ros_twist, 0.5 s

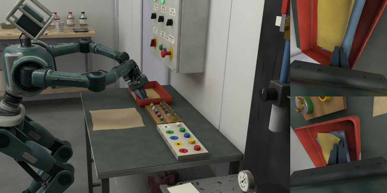R 644 -93 40, 44 0 -90, -90 -1 -44, 2. L 644 92 42, 44 0 -90, -90 -1 -44, 2. Base. Camera 197 -1794 679, 24 91 -34, 97 -25 1

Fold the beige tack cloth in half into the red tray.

right_twist: {linear: {x: 0.000, y: 0.000, z: 0.000}, angular: {x: 0.00, y: 0.02, z: 0.00}}
right_gripper: {position: 0.020}
left_twist: {linear: {x: 0.000, y: 0.000, z: 0.000}, angular: {x: 0.00, y: 0.00, z: 0.00}}
left_gripper: {position: 0.020}
cmd_vel: {linear: {x: 0.000, y: 0.000}, angular: {z: 0.000}}
